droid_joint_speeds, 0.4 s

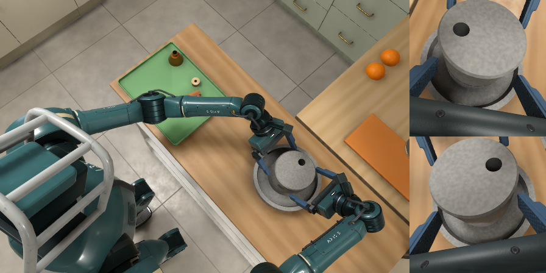R joints 77 34 -63 37 -68 98 -93, 592 -258 1005, -10 70 -71, 99 14 0, 110. L joints 65 -5 -47 56 -111 72 -39, 577 -149 1004, 10 -70 -71, -99 -14 0, 110. Torso joints 420. Base. Camera 233 -226 1971, 19 26 -95, 82 -57 1

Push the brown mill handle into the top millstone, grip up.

[0.14, 0.02, 0.02, 0.00, 0.01, 0.12, 0.10, 0.00, 0.00, 0.23, 0.04, 0.38, 0.01, 0.14, 0.25, 0.00, 0.000, 0.000, 0.000, 0.000]
